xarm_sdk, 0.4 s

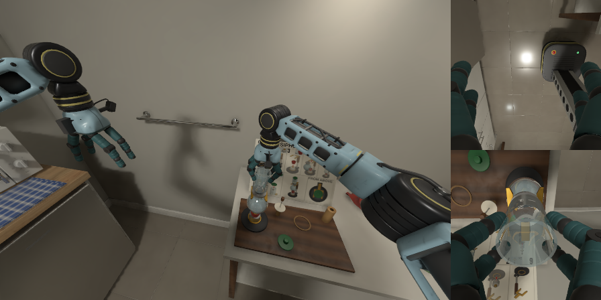R 563 -35 1091, 0 2 -100, 1 100 2, 40, tips 19 -27 130, 19 28 131, -19 27 131, -19 -26 130. L 403 407 1230, 0 0 -100, 0 -100 0, 112, tips 19 66 131, 19 -66 131, -19 -66 131, -19 66 131. Base. Camera 141 19 1473, 81 16 -56, 20 -98 0
right.set_servo_cartesian([563.5, -34.9, 1091.2, 179.1, 0.2, 179.4])
right.set_gripper_position(301)
right.move_thumb(18.8, -27.3, 130.0)
right.move_index(18.6, 28.4, 130.5)
right.move_middle(-18.6, 27.2, 130.5)
right.move_ring(-18.6, -26.3, 130.2)
left.set_servo_cartesian([403.3, 407.3, 1230.1, 179.9, 0.1, 0.0])
left.set_gripper_position(850)
left.move_thumb(18.6, 66.1, 131.0)
left.move_index(18.6, -66.1, 131.0)
left.move_middle(-18.6, -66.1, 131.0)
left.move_ring(-18.6, 66.1, 131.0)
base.move(0.0, 0.0, 0.0)

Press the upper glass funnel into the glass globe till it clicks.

right.set_servo_cartesian([563.0, -35.2, 1076.4, 179.0, 0.1, 179.4])
right.set_gripper_position(188)
right.move_thumb(17.9, -3.8, 122.0)
right.move_index(20.6, -10.4, 111.7)
right.move_middle(-16.6, -9.8, 112.5)
right.move_ring(-16.6, 9.7, 114.2)
left.set_servo_cartesian([403.0, 407.4, 1230.1, 179.9, 0.1, 0.0])
base.move(-0.1, -0.1, 0.0)
